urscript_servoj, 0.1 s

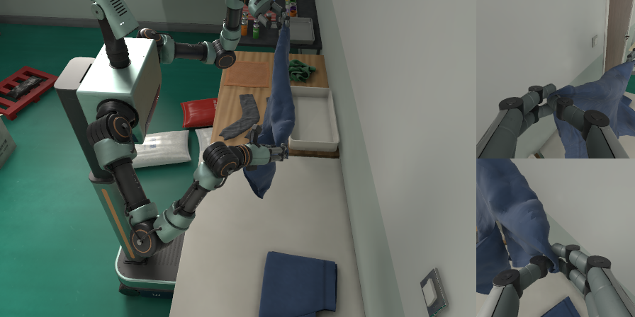R joints 33 45 121 75 -75 63, 572 -229 562, 68 60 -42, 73 -59 34, 0, tips 0 -8 146, 12 3 147, -12 4 148. L joints 62 27 114 66 -96 77, 571 188 727, 72 -62 -31, -69 -66 -28, 0, tips 0 -2 144, 12 -7 149, -12 -8 142. Torso joints 832. Base. Camera 488 -969 1336, -4 67 -74, 100 7 1
servoj([0.5715, 0.7892, 2.1074, 1.3102, -1.3090, 1.1081]) # right
rq_move(255) # right
set_thumb([0.000, -0.008, 0.146]) # right
set_index([0.012, 0.003, 0.147]) # right
set_middle([-0.012, 0.004, 0.148]) # right
servoj([1.0804, 0.4626, 1.9979, 1.1436, -1.6775, 1.3392]) # left
rq_move(255) # left
set_thumb([0.000, -0.002, 0.144]) # left
set_index([0.012, -0.007, 0.149]) # left
set_middle([-0.012, -0.008, 0.142]) # left
set_torso([0.832])
set_base([0.000, 0.000, 0.0000])

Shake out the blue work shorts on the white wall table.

servoj([0.7346, 0.6524, 2.0031, 1.2412, -1.4650, 1.0776]) # right
set_thumb([0.000, 0.023, 0.126]) # right
set_index([0.012, -0.021, 0.132]) # right
set_middle([-0.012, -0.024, 0.131]) # right
servoj([1.1994, 0.3820, 1.8582, 1.0721, -1.7246, 1.2753]) # left
set_thumb([0.000, -0.027, 0.125]) # left
set_index([0.012, 0.024, 0.131]) # left
set_middle([-0.012, -0.001, 0.139]) # left
set_base([0.000, 0.000, 0.0006])
